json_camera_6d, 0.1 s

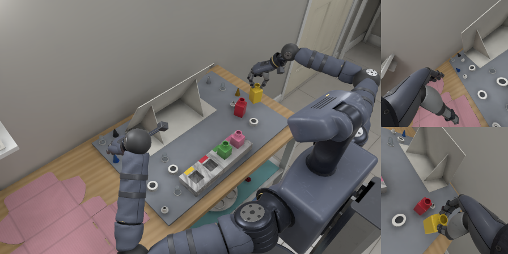R 310 -194 1478, 0 67 74, -94 -24 22, 21, tips 15 27 124, 24 63 125, 6 63 125, -10 40 59, -21 40 53. L -202 107 1059, 0 67 74, 67 55 -50, 96, tips 15 12 123, 21 -106 124, 4 -106 125, -13 -107 122, -28 -104 102. Base. Camera 1985, 1 -67 -74
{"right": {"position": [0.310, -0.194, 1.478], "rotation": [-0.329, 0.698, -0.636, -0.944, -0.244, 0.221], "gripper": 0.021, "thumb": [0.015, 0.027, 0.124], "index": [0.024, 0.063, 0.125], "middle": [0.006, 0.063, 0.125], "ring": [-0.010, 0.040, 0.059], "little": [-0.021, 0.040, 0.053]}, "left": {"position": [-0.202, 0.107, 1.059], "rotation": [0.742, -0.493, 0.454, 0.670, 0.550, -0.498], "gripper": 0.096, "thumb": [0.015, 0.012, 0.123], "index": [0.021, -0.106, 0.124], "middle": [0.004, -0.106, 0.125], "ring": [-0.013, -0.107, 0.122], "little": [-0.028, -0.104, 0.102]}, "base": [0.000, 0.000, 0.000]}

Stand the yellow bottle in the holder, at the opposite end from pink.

{"right": {"position": [0.301, -0.220, 1.432], "rotation": [-0.295, 0.706, -0.643, -0.955, -0.219, 0.198], "gripper": 0.006, "thumb": [0.016, 0.042, 0.120], "index": [0.023, 0.054, 0.123], "middle": [0.006, 0.056, 0.123], "ring": [-0.010, 0.041, 0.057], "little": [-0.021, 0.040, 0.052]}, "left": {"position": [-0.202, 0.107, 1.059], "rotation": [0.742, -0.494, 0.454, 0.671, 0.550, -0.497], "gripper": 0.096, "thumb": [0.015, 0.012, 0.123], "index": [0.021, -0.106, 0.124], "middle": [0.004, -0.106, 0.125], "ring": [-0.013, -0.107, 0.122], "little": [-0.028, -0.104, 0.102]}, "base": [0.000, 0.000, 0.000]}
